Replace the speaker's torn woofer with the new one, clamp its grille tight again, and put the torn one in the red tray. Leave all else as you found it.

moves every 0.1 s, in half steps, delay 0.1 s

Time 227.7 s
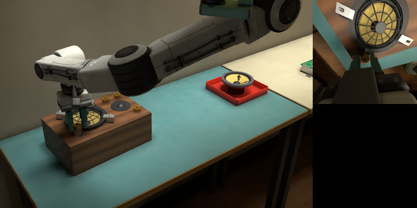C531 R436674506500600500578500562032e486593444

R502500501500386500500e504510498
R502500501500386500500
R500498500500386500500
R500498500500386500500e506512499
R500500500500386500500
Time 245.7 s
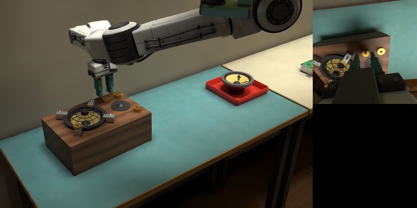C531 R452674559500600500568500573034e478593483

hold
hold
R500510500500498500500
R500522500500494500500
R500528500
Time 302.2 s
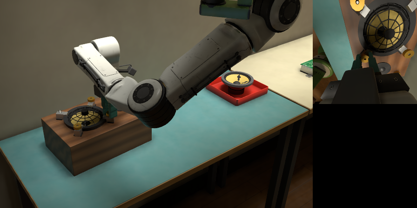C531 R460674526500600500449500586023e495616450

R502498501500616500500e479460492
R500498500500614500500
R500498500500614500500
R502498501500616500500e482466497
R502498501500616500500
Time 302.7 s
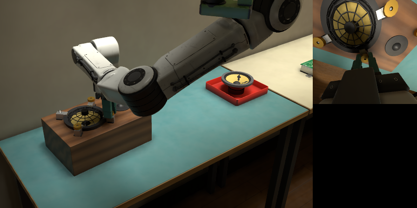C531 R460674526500600500550500587023e490606449

R502498501500614500500e484466498
R500498500502614501500
R500498500502616501500e486466499
R500498500500616500500
R500498500500614500500
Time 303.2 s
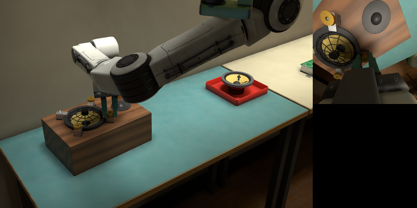C531 R460674526500600500600500499023e486598449

R500498500500614500500
R500498500500616500500e489474505
R500498500502616501500
R500498500502614501500e490474503
R500498500502614501500
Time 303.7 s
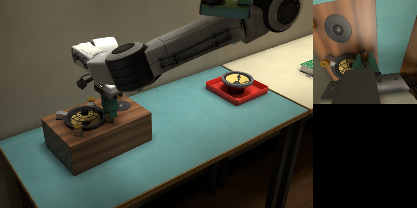C531 R460674526500600500549500413023e483592450

R500498500502614501500
R500498500502616501500e493480502
R500498500502616501500
R500498500500614500500
R502498501500608500510e495482504
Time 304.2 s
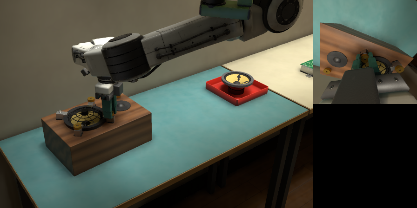C531 R460674526500600500448500414023e482587451

R500498500500572500509
R500498500500532500500
hold
R500498500500502500500
hold
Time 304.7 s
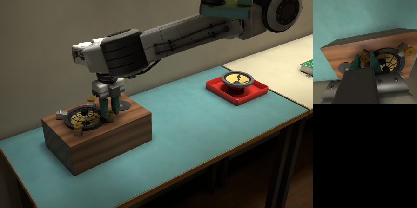C531 R460674526500600500423500437032e481586452

hold
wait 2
R500500500500452500500
R502500501500406500500e505510494
R502500501500386500500
R501500498500384500500
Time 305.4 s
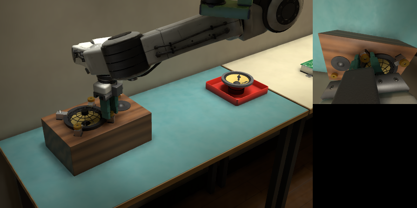C531 R460674526500600500467500406032e482588451

R501500498500384500500e508518493
R500498500500384500500
R502498501500384500500
R500500500500384500500e507520498
R500500500500384500500
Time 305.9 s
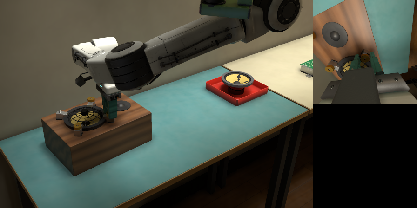C531 R460674525500600500567500425032e484593449

R500500500500384500500
R502500501500384500500e508522499
R500498500500384500500
R500498500498384499500
R500500500498384499500e510524500
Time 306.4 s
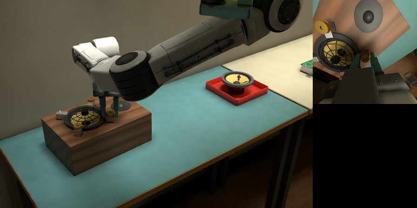C531 R460674525500600500597500522032e487600449

R502500501500384500500
R501500498500384500500
R501500498500384500500e514530501
R500500500500384500500
R502500501500384500500
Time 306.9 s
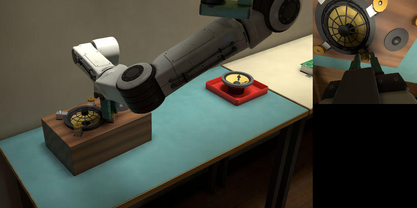C531 R460674525500600500527500596032e491608449

R502500501500384500500e518536506
R500498500500384500500
R500498500500392500484
R500500500500428500500e511520505
R500500500500468500500
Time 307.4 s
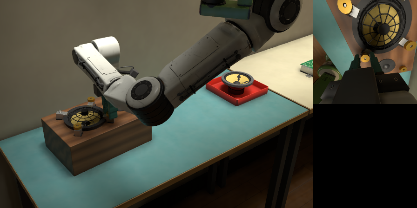C531 R460674526500600500439500579032e495617450

R500500500500490500500
R500500500500506500500
R500500500500548500500
R500500500500592500500e483470493
R500500500500612500490
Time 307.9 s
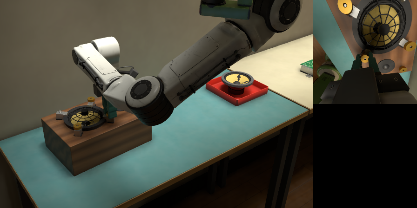C531 R460674526500600500464500593023e494614450

R500500500500616500500e479462495
R500500500500618500500
R500500500500618500500
R500500500500618500500e484464498
R502500501500616500500
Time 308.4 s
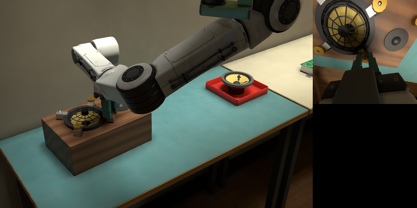C531 R460674526500600500565500576023e489605449

R500500500500616500500
R500500500502618501500e486470499
R500500500502618501500
R500500500500616500500
R502500501500616500500e490474503
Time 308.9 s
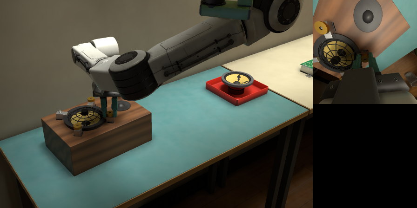C531 R460674526500600500598500479023e485597449

R502500501502618501500
R502500501502618501500e490474503
R500500500502618501500
R500500500500618500500
R500500500502612501500e493480502
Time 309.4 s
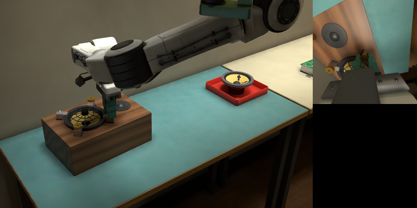C531 R460674526500600500527500404023e483591450

R502500501502592501500
R502500501500568500500
R502500501500538500500
hold
hold
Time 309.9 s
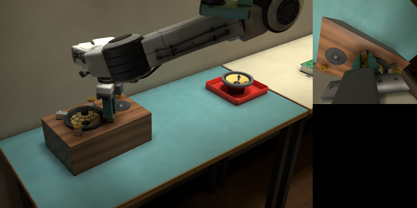C531 R460674526500600500478500403023e482588451

R500498500500500500511
R500498500500496500500
hold
hold
hold
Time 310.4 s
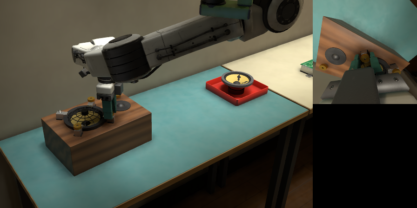C531 R460674526500600500479500402034e482588451

hold
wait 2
R501484498
R502468501500492500500
R501466508500456500500e496484502
R503474520500418500500e495494511
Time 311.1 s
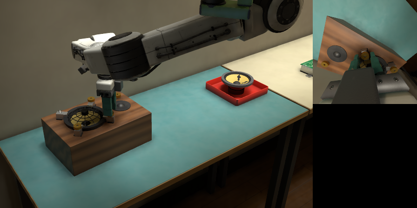C531 R460669526500600500492500400034e482586450

R503482537500398500500e493506527
R503488550500394500500e491514540
R504492560500394500500e491518550
R504496565500394500500e490518557
R503498567500394500500e492518561
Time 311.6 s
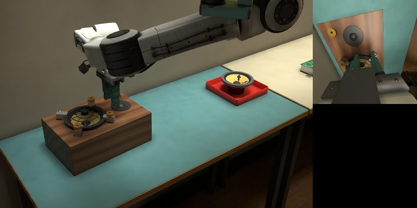C531 R461666540500600500577500436034e479589461

R503500567500394500500e495520561
R505500568500394500500e497518562
R505502568500394500500e498518563
R503502567500394500500e501518563
R504508565500392500500e505520561
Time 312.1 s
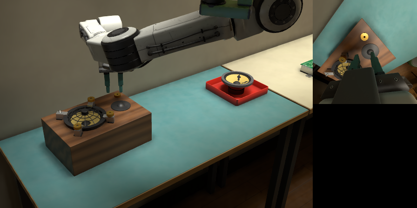C531 R462667558500600500596500528034e479594478

R503518554500394500500e508524553
R503528540500394500500e512528541
R501530523500394500500e512528524
R502526511500400503500e512526511
R500514503500438503500e506516502
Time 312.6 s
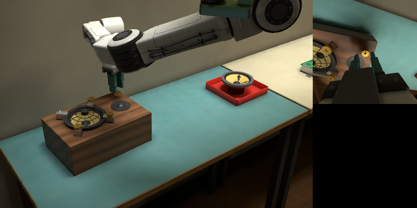C531 R462673567500600500532500595034e481601487

R502504501500478500500
hold
R500498500500500500500
hold
R500500500
R501510498500496500500
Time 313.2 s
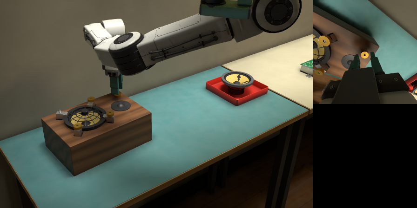C531 R462674567500600500522500598034e482602488

R501520498500492500500
R501526498
R503526500500498500482
R503518500500504500500
R500506500500508500500
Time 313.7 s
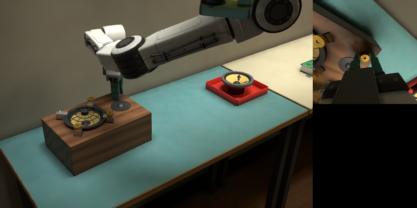C531 R463680567500600500519500598034e483605488

hold
hold
hold
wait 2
R500480500500500500490
R498460499500494500500
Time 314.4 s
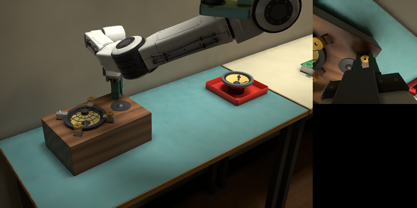C531 R462679567500600500522500598023e483604488

R494448495500462500500e491478486
R488448489500428500500e492482484
R467452474500412500500e493488475
R445462457500408500500e495490466
R425478440500406500500e497494463
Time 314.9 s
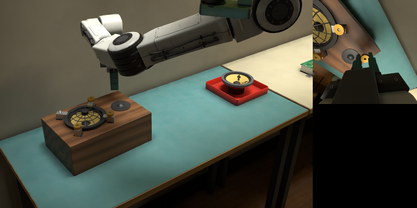C531 R457667563500600500470500595023e481600483

R418492433500408500500e500500466
R415500430500408500500e501500471
R412500431500408500500e500496476
R410500430500408500500e498494486
R413500429500408500500e497492490
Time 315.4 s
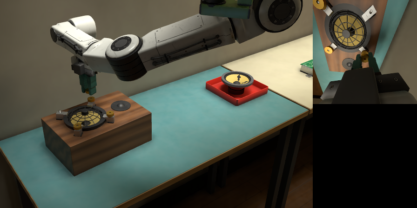C531 R435665545501600500408500540023e481599476

R423504439499410502500e498492499
R435508447499410502500e497494508
R454520464499408502500e501500513
R472526477499414502500
R489520492499446502500
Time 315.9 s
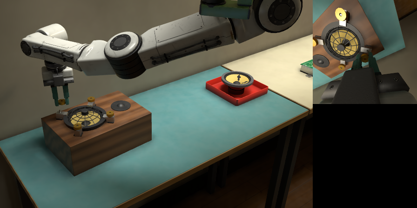C531 R418668531501600500410501457023e480599478

hold
hold
hold
R500502500
R500504500
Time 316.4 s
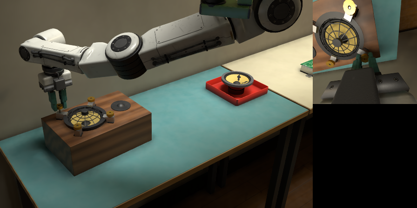C531 R417670530500600500417500444023e481599479

R502510501
R502512501
R501512498
R501510498500508500500
R500506500500548500500
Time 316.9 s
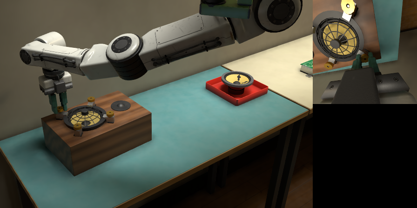C531 R417673530500600500416500446023e481600480

R500502500500592500500
R500500500500616500500
R500500500500620500500e497492498
R501500498500620500500
R501500498500620500500
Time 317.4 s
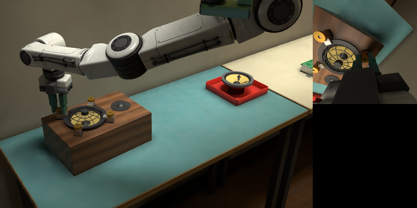C531 R417673530500600500408500540023e481599479

R500500500500620500500
R500500500500620500500e497492500
R500500500500622500500
R501502498500622500500
R501500498500620500500
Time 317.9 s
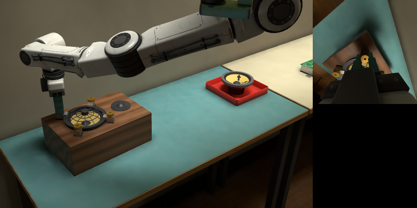C531 R417673530500600500495500600023e480598479

R500500500500620500500e497492500
R500500500500620500500
R500500500500620500500
R501500498500620500500
R501500498500620500500e498494499
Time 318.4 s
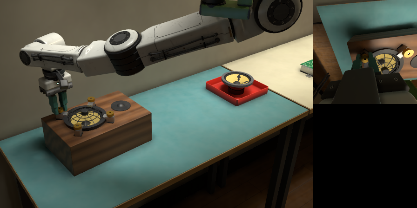C531 R417673530500600500587500550023e480597479

R501500498500620500500
R500500500500620500500
R500500500500620500500
R500500500500622500500e498492499
R501500498500622500500
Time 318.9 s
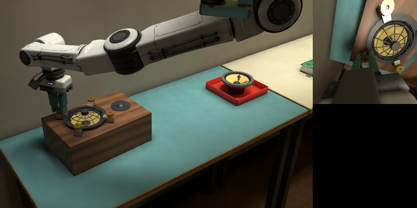C531 R417674530500600500583500445023e479596480

R501500498500620500500
R501500498500620500500
R500500500500612500500
R500500500500572500500
hold
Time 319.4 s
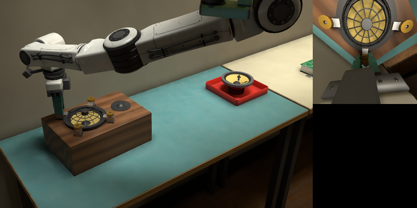C531 R417674530500600500502500400023e479596479

hold
hold
R500500500500504500510
R500500500500508500509e500496500
Re500496500
R500500500500494500500
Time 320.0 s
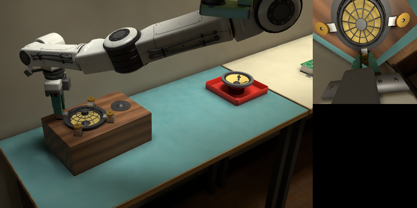C531 R417674530500600500497500400032e479595479

R502500501500454500500
R502500501500412500500
R500498500500390500500e501500498
R500498500500386500500
R501498498500386500500
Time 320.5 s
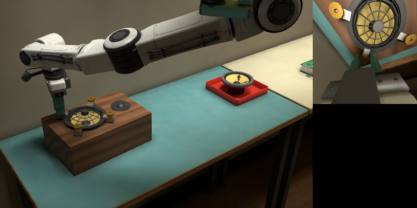C531 R417674530500600500557500418032e479596480

R503500500500386500500e500500497
R500500500500386500500
R500498500500386500500
R502498501500386500500
R500500500500386500500
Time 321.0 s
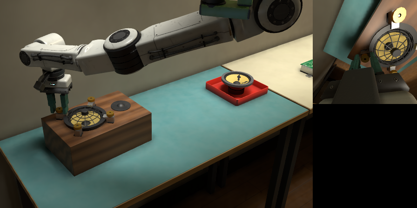C531 R417674530500600500600500509032e480597479

R500500500500386500500e499500502
R500500500500386500500
R500498500500386500500
R501500498500386500500
R500498500500386500500e500500500
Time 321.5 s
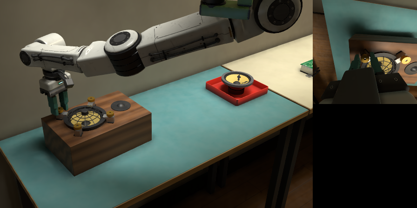C531 R417674530500600500542500591032e480598479

R500498500500386500500
R500498500500388500500
R503500500501388498500
R502500501501386498500e502502501
R500500500500386500500
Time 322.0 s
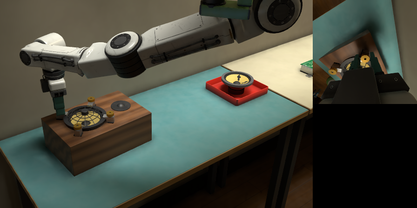C531 R417674530500600500443500582032e480599479

R500498500500386500500
R500500500500386500500
R500498500500386500500e500500500
R502498501500386500500
R501498498500386500500
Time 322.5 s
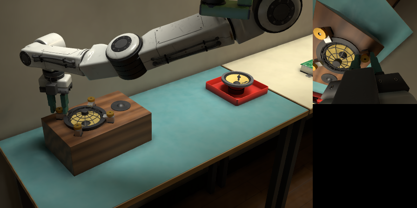C531 R417674530500600500400500492032e481600479

R501500498500394500484
R500500500500428500500
R500500500500468500500
R500498500500490500500
R500498500500506500500
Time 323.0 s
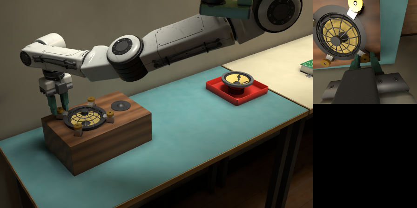C531 R417674530500600500426500433025e481601479

R500498500500550500500
R500498500500594500500e496490499
R500498500500614500500
R500498500500618500490
R500498500500618500500
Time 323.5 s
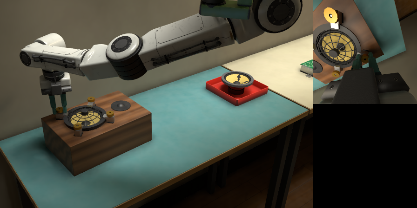C531 R417674530500600500400500493023e481600480

R502498501500620500500e498492499
R502498501500620500500
R502498501500620500500
R502498501500618500500e500492497
R503498500500618500500
